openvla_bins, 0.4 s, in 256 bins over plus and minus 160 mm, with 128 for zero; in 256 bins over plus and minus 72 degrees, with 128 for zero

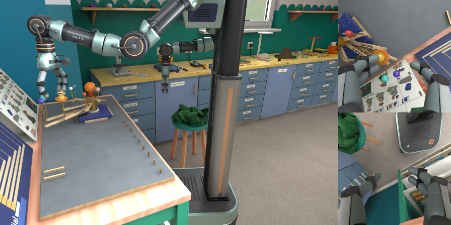R -21 -148 1451, -1 91 42, -7 42 -90, 60, tips 0 -39 146, 12 38 146, -12 38 146. L -436 -80 895, -1 92 39, -23 38 -90, 66, tips 0 42 142, 12 -40 143, -12 -41 143. Base. Camera 477, 1 -92 -39

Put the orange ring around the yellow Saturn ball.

128 128 128 128 128 128 121 128 128 128 128 128 128 128 128 128 125 124 66 128 128 128 141 128 128 128 128 127 128 128 127 128 128 128 128
